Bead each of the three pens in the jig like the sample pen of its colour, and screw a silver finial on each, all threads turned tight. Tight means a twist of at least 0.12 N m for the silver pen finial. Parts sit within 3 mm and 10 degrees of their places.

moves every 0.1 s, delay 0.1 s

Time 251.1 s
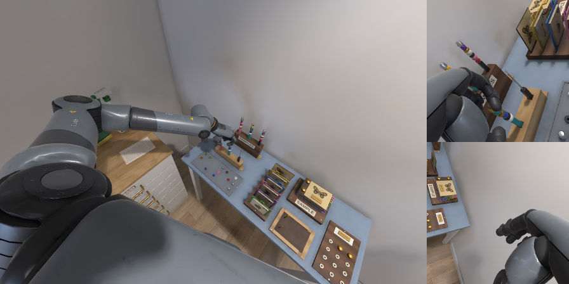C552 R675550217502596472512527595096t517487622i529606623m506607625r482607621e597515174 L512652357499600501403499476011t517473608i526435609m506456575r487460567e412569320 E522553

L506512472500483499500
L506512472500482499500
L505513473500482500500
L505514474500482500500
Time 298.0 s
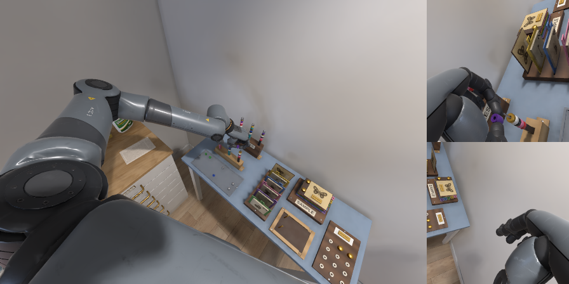C552 R675550217502596472512527595096t517487622i529606623m506607625r482607621e597515174 L531645354499600500401499488000t517467607i525444608m506456566r487459559e429561330 E522553

L499500500
hold
hold
hold
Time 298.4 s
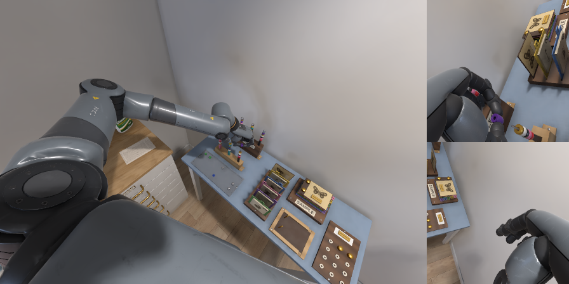C552 R675550217502596472512527595096t517487622i529606623m506607625r482607621e597515175 L532645354500600500401500487000t517467607i525444608m506456566r487459559e429561330 E522553

L498508496
L496514493
L497512495
L500508500
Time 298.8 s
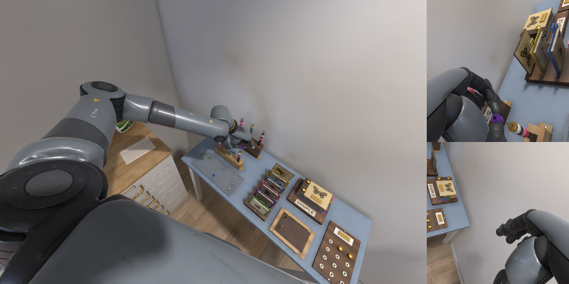C552 R675550217501596472512527595096t517487622i529606623m506607625r482607621e597515175 L531649352500600500401500487000t517467607i525444608m506456566r487459559e427564329 E522553

L502506503
L503505503
L502506502
L500509500
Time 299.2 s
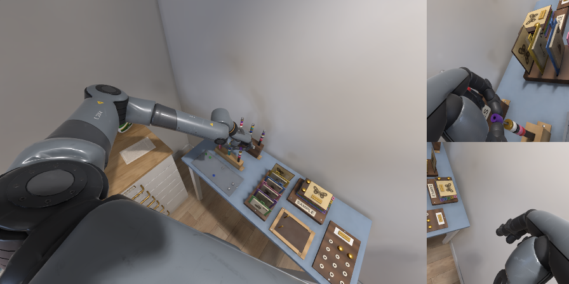C552 R675550217502596472512527595096t517487622i529606623m506607625r482607621e597515174 L532651353500600500401500487000t517467607i525444608m506456566r487459559e430565329 E522553

L500511499
L501509499
L501506499
hold
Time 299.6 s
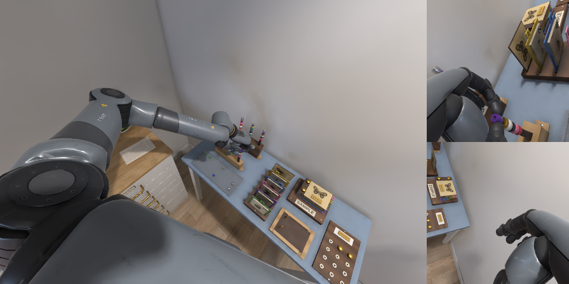C552 R675550217502596472512527595096t517487622i529606623m506607625r482607621e597515174 L532655353500600500401500487000t517467607i525444608m506456566r487459559e431568329 E522553

hold
hold
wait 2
Lt500498499i500502499
Lt500499500i500501500
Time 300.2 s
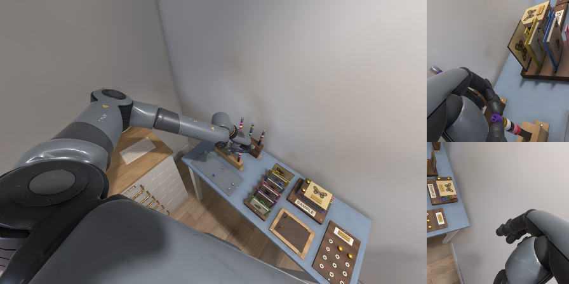C552 R675550217502596472512527595096t517487622i529606623m506607625r482607621e597515174 L532655353500600500401500487000t517467607i525444608m506456566r487459559e431568329 E522553

Lt500501500i500499500
Lt500502500i500498500
Lt500503500i500497500
Lt500503500i500497500
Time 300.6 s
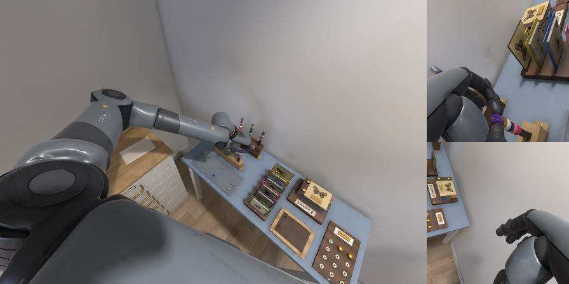C552 R675550217502596472512527595096t517487622i529606623m506607625r482607621e597515175 L532655353500600500401500487003t517468607i525442609m506456566r487459559e430568329 E522553

Lt501504500i501494500m500500503r500501503
Lm500500506r500501505
Lt500502500m500500506r500501506
Lm500500505r500500505
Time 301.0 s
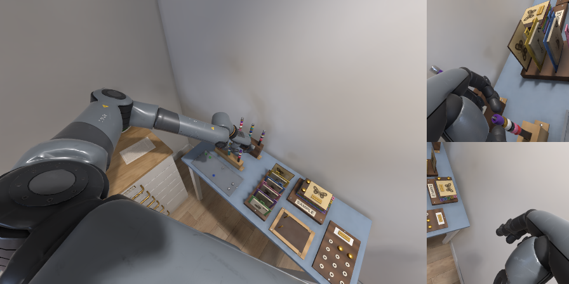C552 R675550217502596472512527595096t517487622i529606623m506607625r482607621e597515175 L532655353500600500401500487010t518472607i526436609m506456570r487460562e430568329 E522553

L497494494500499500500i500499500m500500503
L492485482500498500500m500500502
L488491470500498500500
L485511463500498500500m500500501
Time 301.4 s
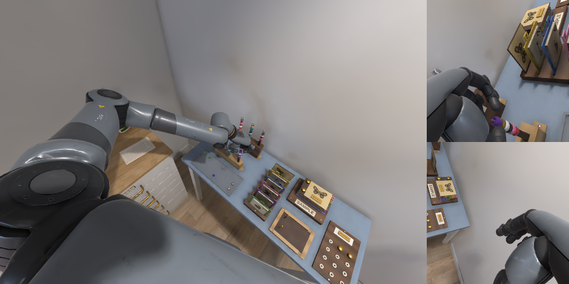C552 R675550217501596472512527595096t517487622i529606623m506607625r482607621e597515174 L530652348500600500401500485011t517473607i526435609m506456574r487460566e424568326 E522553

L484527460500497500500
L485533460500497500500
L486534462500497500500
L486536464500498500500
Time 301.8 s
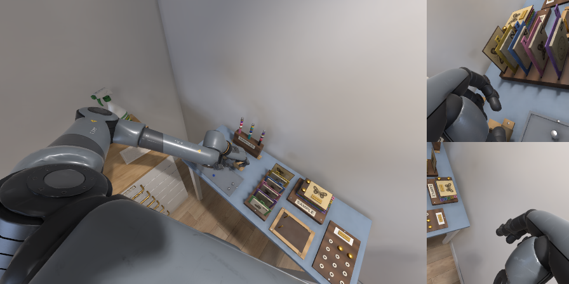C552 R675550217502596472512527595096t517487622i529606623m506607625r482607621e597515175 L524662331500600500402500481011t517473607i526435609m506457575r487460566e417582317 E522553

L488540469500498500500
L491545477500497500500
L494537486
L497519494e502510493
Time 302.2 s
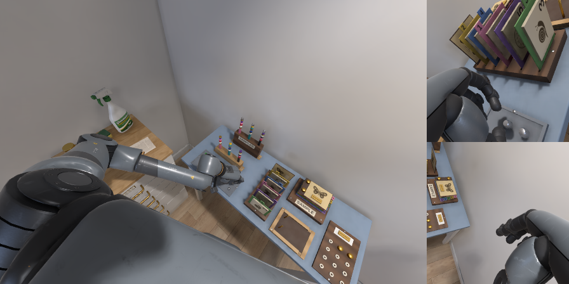C552 R675550217502596472512527595096t517487622i529606623m506607625r482607621e597515175 L519680319499600500403499477011t517473607i526435609m506456575r487460566e415595307 E522553

hold
hold
hold
Le498505494
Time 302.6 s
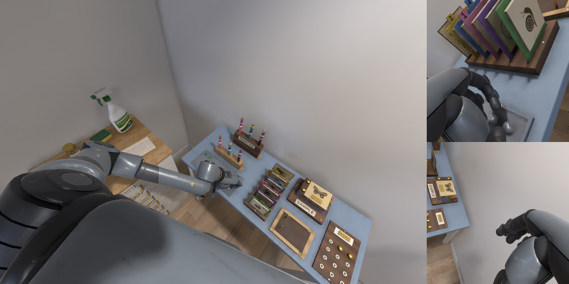C552 R675550217502596472512527595096t517487622i529606623m506607625r482607621e597515174 L518683318500600500403500477011t517473607i526435609m506456575r487460566e415595306 E522553

Le496514482
L500500500e495521472
Le497524468
Le499524465
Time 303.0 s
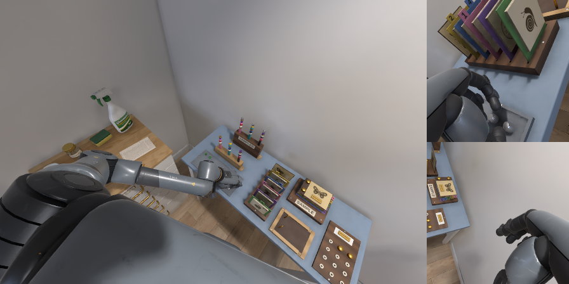C552 R675550217502596472512527595096t517487622i529606623m506607625r482607621e597515175 L519683318500600500403500477011t517473607i526435609m506456575r487460566e413603296 E522553

Le502524463
Le506524460
Le510524458
Le515523457
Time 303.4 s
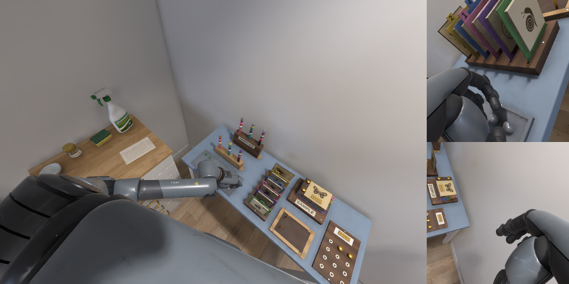C552 R675550217502596472512527595096t517487622i529606623m506607625r482607621e597515174 L519683318500600500403500477011t517473607i526435609m506456575r487460566e416613280 E522553

Le520521456
Le525518455
Le530515456
Le523510470
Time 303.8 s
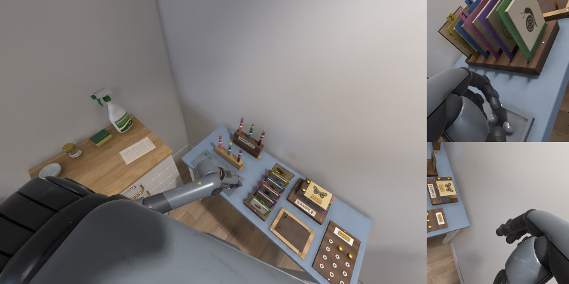C552 R675550217502596472512527595096t517487622i529606623m506607625r482607621e597515175 L519683318500600500403500477011t517473607i526435609m506456575r487460566e426621261 E522553

L500500500
hold
hold
hold
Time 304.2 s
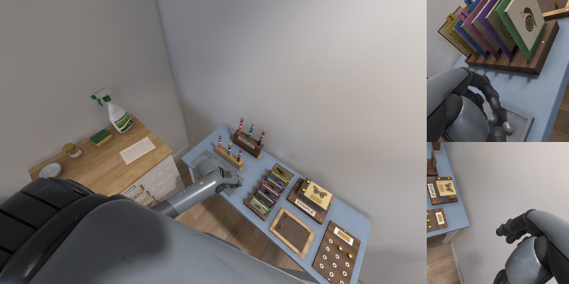C552 R675550217502596472512527595096t517487622i529606623m506607625r482607621e597515175 L518683318500600500403500477011t517473607i526435609m506456575r487460566e429622258 E522553

L500506500
L500512501
L501514501
L500514501
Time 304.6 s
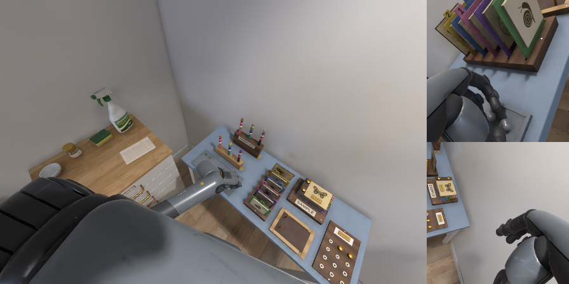C552 R675550217502596472512527595096t517487622i529606623m506607625r482607621e597515175 L518686319500600500403500477011t517473607i526435609m506456575r487460566e429622259 E522553

L500512500
L500508500
L500503500
Li500499501
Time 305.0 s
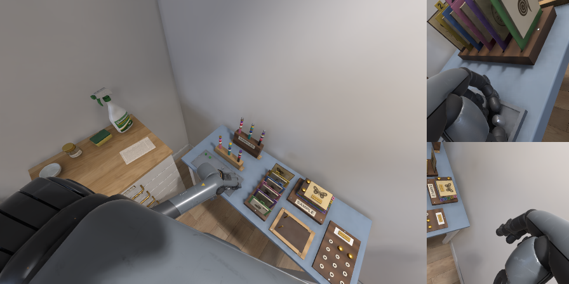C552 R675550217502596472512527595096t517487622i529606623m506607625r482607621e597515175 L519690319500600500403500477010t517473607i526436608m506456575r487460566e430622259 E522553

hold
hold
Lt500496500i500504501
hold
Li500504501
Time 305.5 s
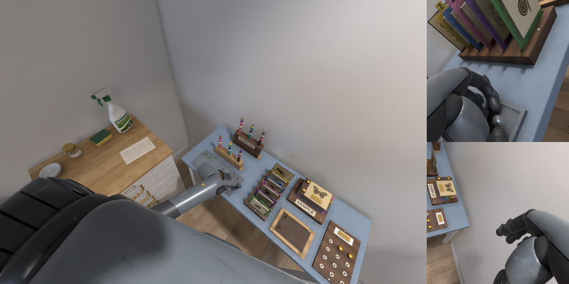C552 R675550217502596472512527595096t517487622i529606623m506607625r482607621e597515175 L519690319500600501403500477008t517471607i525437609m506456575r487460566e430622259 E522553

Lt500498500i499505500
Lt500498501i500505500
Li500505500
Lt500501500i500501499
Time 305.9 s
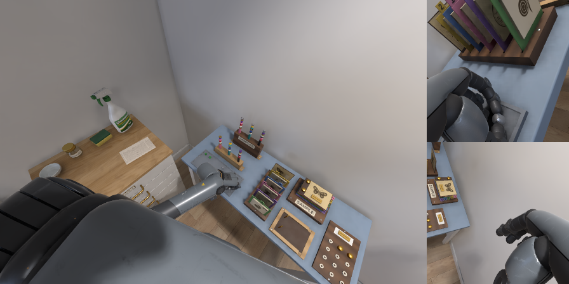C552 R675550217502596472512527595096t517487622i529606623m506607625r482607621e597515175 L519690319500600501403501477003t517468608i525441609m506456575r487460566e430622259 E522553

Lt501499498i500502498m500500499r500500499
Lt501497498i500503498m500500497r500500497
hold
L498500499i500504499m500500497r500500497
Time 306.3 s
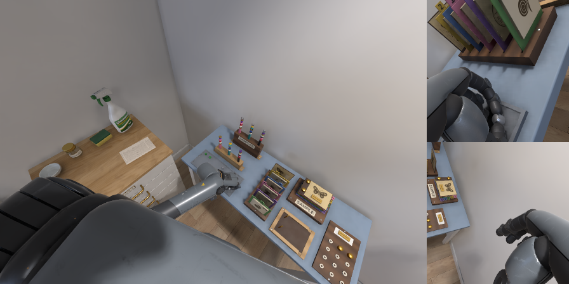C552 R675550217502596472512527595096t517487622i529606623m506607625r482607621e597515175 L519690319500600501403501477002t518468607i525442608m506456573r487460564e430622259 E522553

L498495499m500500497r500500497
L499482500500501500500t500497500m500500497r500500497
L500466502500502500500i500504498m500500497r500500497
L502457505t500496499m500500497r500499498e497499505
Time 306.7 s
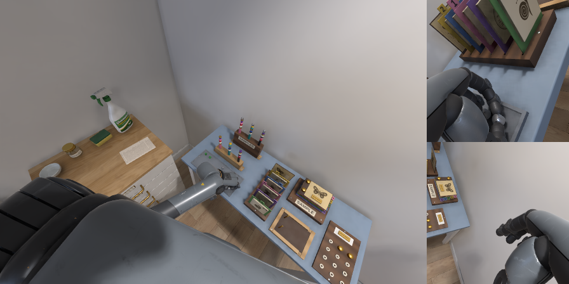C552 R675550217502596472512527595096t517487622i529606623m506607625r482607621e597515174 L519684319500600500402500478002t517468607i525443609m506456569r487460561e428622259 E522553

L504455510500502500500e502500510
L507458517m500499498r500499499
L510463526500502501500
L512468532499503500500
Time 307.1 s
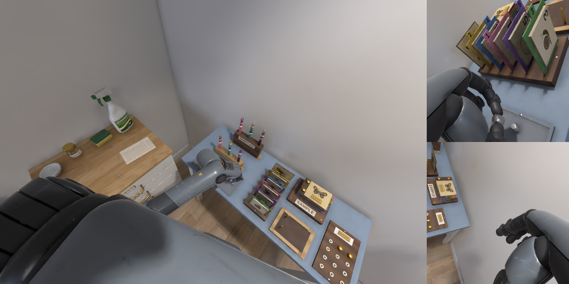C552 R675550217502596472512527595096t517487622i529606623m506607625r482607621e597515175 L521666325500600501402500481002t517468607i525443609m506456566r487458559e430622267 E522553

L513472536
L514475538500502500500
L514476538500502500500
L514475538500502500500
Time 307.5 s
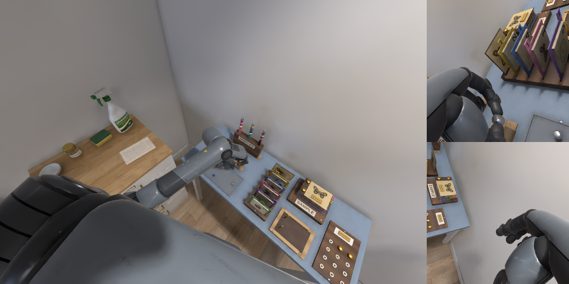C552 R675550217502596472512527595096t517487622i529606623m506607625r482607621e597515174 L527654340500600500401500484002t517468607i525443609m506455566r487458558e438619284 E522553

L514475537500502500500
L511481529
L505491513
hold
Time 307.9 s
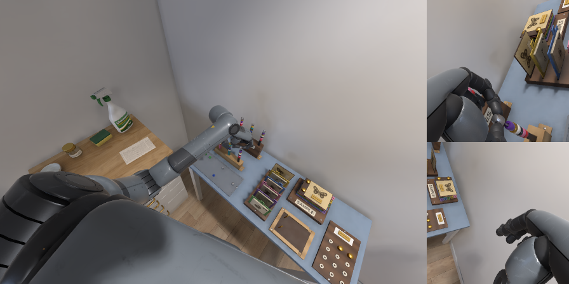C552 R675550217502596472512527595096t517487622i529606623m506607625r482607621e597515174 L532645354499600500401499487002t517467607i525443609m506455566r487458558e444615295 E522553

L499499499
hold
hold
L499508497
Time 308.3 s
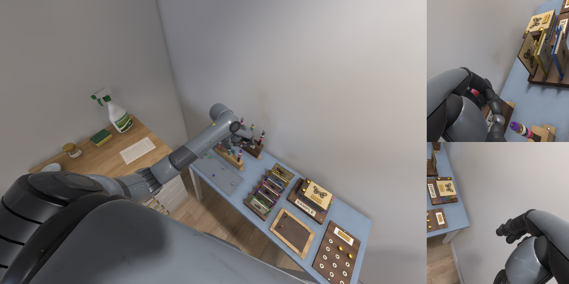C552 R675550217502596472512527595096t517487622i529606623m506607625r482607621e597515175 L532645354500600500401500486002t517467607i525443609m506455566r487458558e444615295 E522553

L498514494
L499512496
L501507500
L502505502
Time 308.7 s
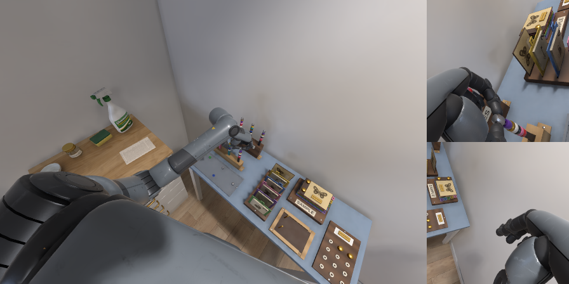C552 R675550217502596472512527595096t517487622i529606623m506607625r482607621e597515175 L531649352500600500401500486002t517467607i525443609m506455566r487458558e443616293 E522553

L503505503
L502506502e504501498
L500505500
hold
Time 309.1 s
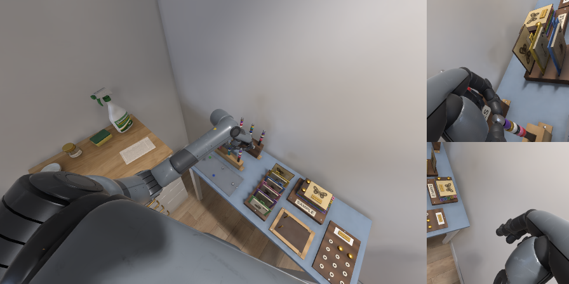C552 R675550217502596472512527595096t517487622i529606623m506607625r482607621e597515174 L532651353500600500401500486002t517468607i525443608m506455566r487458558e445616292 E522553

hold
hold
hold
L501501500500508500500t502495498i500504499
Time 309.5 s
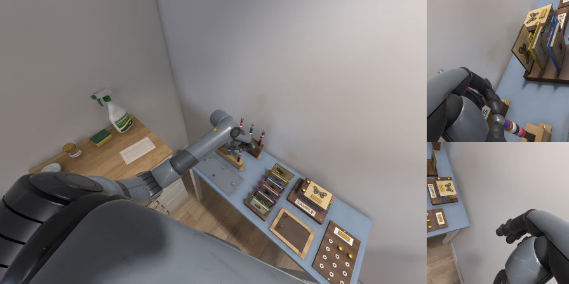C552 R675550217502596472512527595096t517487622i529606623m506607625r482607621e597515175 L532652353500600500401500486002t517468607i525443608m506455566r487458558e445616292 E522553

L503501499500518500500t502492497i499506498m500500499r500499499
L503501499500528500500i500507497
L502501499500537500500m500500498r500499499
L501501499500541500500r500500499
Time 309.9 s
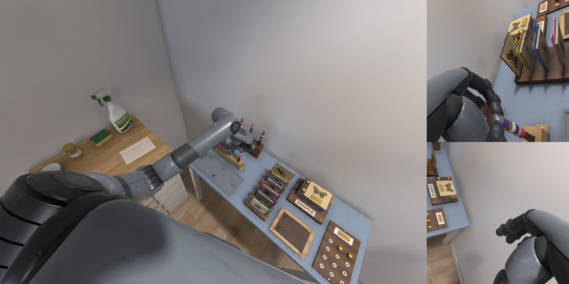C552 R675550217502596472512527596096t517487622i529606623m506607625r482607621e597515175 L533652353500600501402500518001t517467607i525444608m506455565r486457558e446611302 E522553

L501500499500542500500
L500500499500542501500
L500500498500541501500
L500500498500541500500
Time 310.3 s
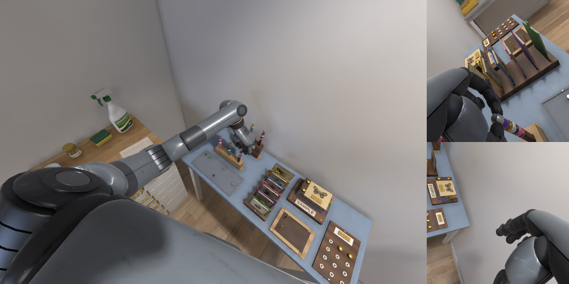C552 R675550217502596472512527595096t517487622i529606623m506607625r482607621e597515174 L533652352500600501431499573001t517467607i525444608m506455564r486457557e456600314 E522553

L500500498500539500500
L500500499500524500500
L500500500500508500500
hold
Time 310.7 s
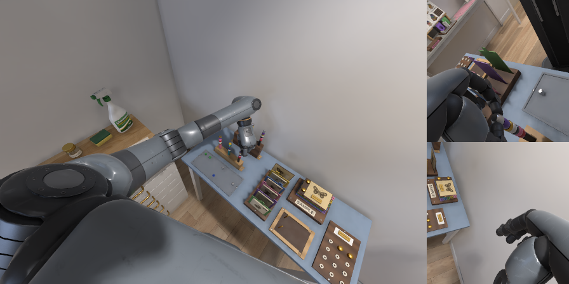C552 R675550217502596472512527595096t517487622i529606623m506607625r482607621e597515174 L533652351501600500469500595000t517467607i525444608m506455564r486457557e464594318 E522553

L499500500500500500500
hold
hold
L501500500500499500500t501494498i499505498
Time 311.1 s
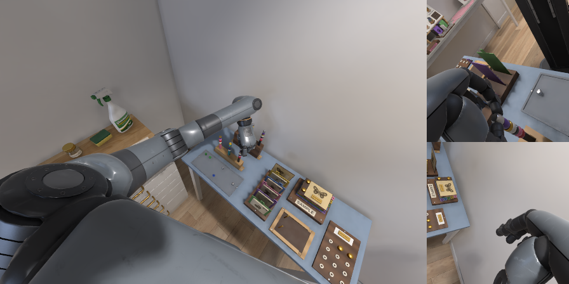C552 R675550217502596472512527595096t517487622i529606623m506607625r482607621e597515174 L533652351501600500470500595001t517467607i525444609m506455564r486457557e465593318 E522553

L501500500500498500500t501498499i500502499
L499501501500497500500t500501500i500499500
L497501502500494500500t500501500i500499500
L497500502500476500500t500502500i500498500
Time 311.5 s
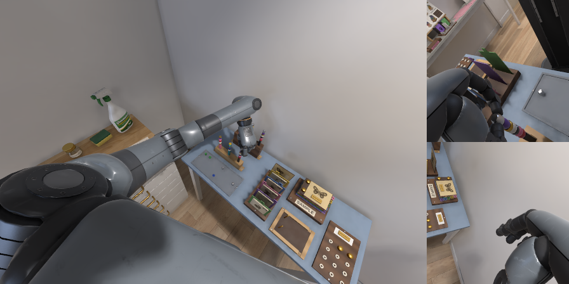C552 R675550217502596472512527595096t517487622i529606623m506607625r482607621e597515175 L533652352500600500466500594003t517468607i525442609m506455564r486457557e464594317 E522553

L498500501500457500500t500502500i500498500
L497500501500448500500t500505501i501494500m500500502r500501501e461534471
L497499501500447499500t500504500m500501506r500501505
L498499501501446499500t500502500m500500506r500501505
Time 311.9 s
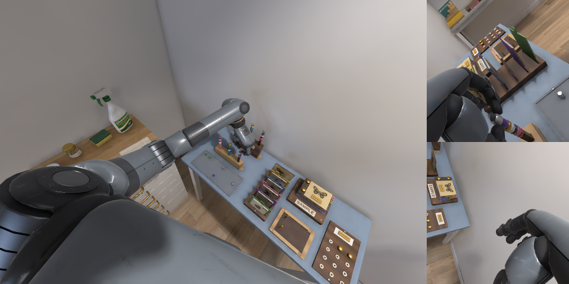C552 R675550217501596472512527595096t517487622i529606623m506607625r482607621e597515174 L533652352499600500417500556009t517472608i525438609m506456565r487458557e449607306 E522553

L498500500501446500500m500500506r500501506
L499500500500446500500m500500505r500501505e490526455
L499500499500447499500m500500504r500501504
L499499499501447500500m500500503
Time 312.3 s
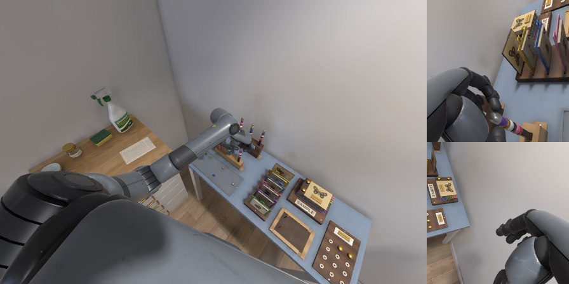C552 R675550217502596472512527595096t517487622i529606623m506607625r482607621e597515175 L532652352499600499402499479010t517472607i526436609m506456573r487460565e444618289 E522553

L498499499501447501500e506512471
L499499498501446500500e504505487
L500500498501447500500e507500500
L501501498501447500500e514497511
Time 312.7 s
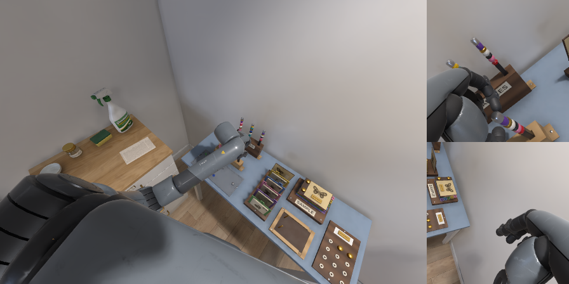C552 R675550217502596472512527595096t517487622i529606623m506607625r482607621e597515175 L531651352500600499447499415010t517472607i526436609m506456575r487460566e447621281 E522553

L501500499501447501500e519492522
L500500499500446501500e527489527
L500499500500449501500e536490516
L500499500501468501500
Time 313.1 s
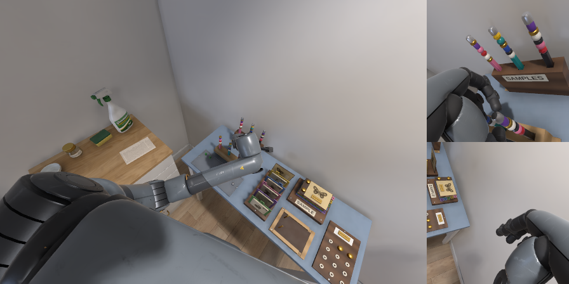C552 R675550217502596472512527595096t517487622i529606623m506607625r482607621e597515174 L531651351501600499523499403010t517472607i526436609m506456575r487460566e458617289 E522553

hold
hold
hold
hold
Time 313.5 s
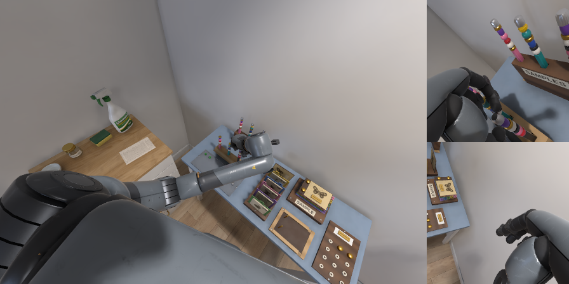C552 R675550217502596472512527595096t517487622i529606623m506607625r482607621e597515175 L531651351500600500541500409010t517472607i526436609m506456575r487460566e460617289 E522553

hold
L500500502t501495500i500505500
L500500503
Lt500496500i499505500
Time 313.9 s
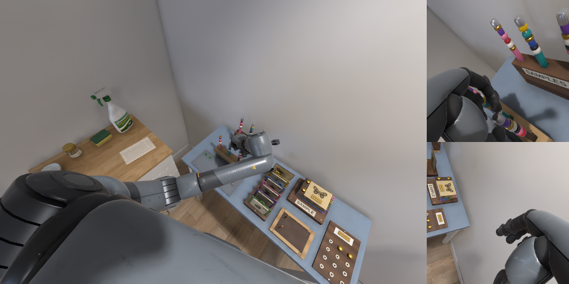C552 R675550217502596472512527595096t517487622i529606623m506607625r482607621e597515174 L531651352500600500540500409007t517470607i525438609m506456575r487460566e460617289 E522553

Li500505500
Lt500499500i500505500
L500500500500503500500t500501499i500501499
L501500501500522500500t501498498i500503497m500500497r500499498e475499509
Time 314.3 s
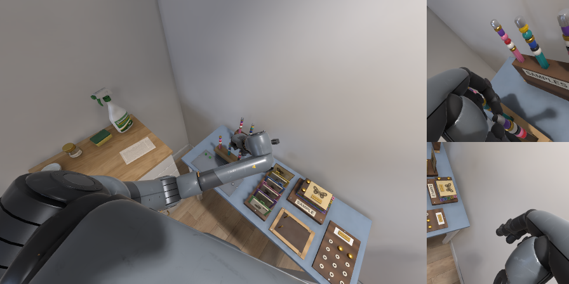C552 R675550217502596472512527595096t517487622i529606623m506607625r482607621e597515174 L531651352500600500540500408003t517469608i525443610m506456575r487460566e460617289 E522553

L501500502499543500500t502494497i500505496r500500497
L499500502499553500500m500500497r500500497e447492517
L500499501500555500500t501493498i500507498m500500497r500500497
L501499500500555500500t500493498m500500497r500500497
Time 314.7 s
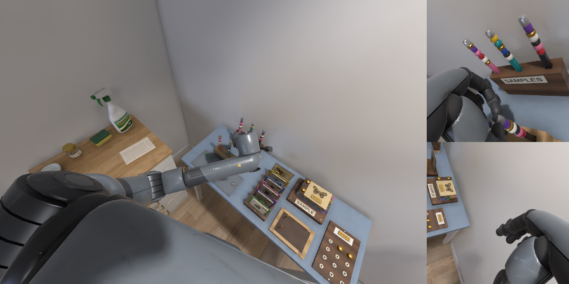C552 R675550217501596472512527595096t517487622i529606623m506607625r482607621e597515175 L531651353499600500479499402002t518468607i525443608m506456571r487460563e440614296 E522553

L502500500500555500500m500500497r500500497e461473526
L503500500499554499500t500493497i499507496m500500497r500500497
L502500500499554499500m500500497
L501500501499554499500m500500497r500499498
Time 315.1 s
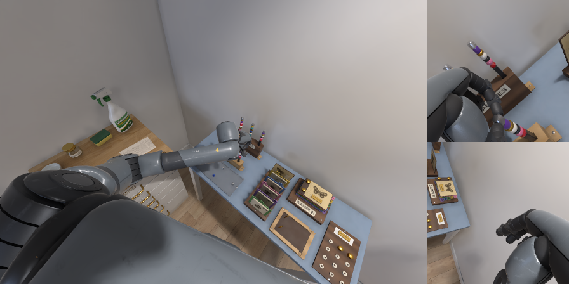C552 R675550217501596472512527595096t517487622i529606623m506607625r482607621e597515175 L532651353499600501415499448002t517468607i525444609m506456567r487460559e428600309 E522553

L500500501499553500500
L501500500499551500500m500499498r500499498e519472528
L502500499499551500500
L502499498499553500500
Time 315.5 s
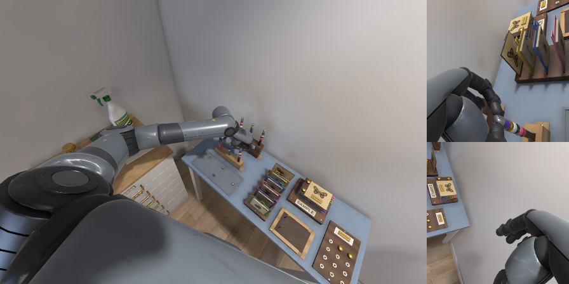C552 R675550217502596472512527595096t517487622i529606623m506607625r482607621e597515175 L533651353499600501403499522002t517468607i525444608m506455564r487458557e434588321 E522553

L502499498499555500500
L502499498499555500500
L501499498499553501500
L501499498499537501500
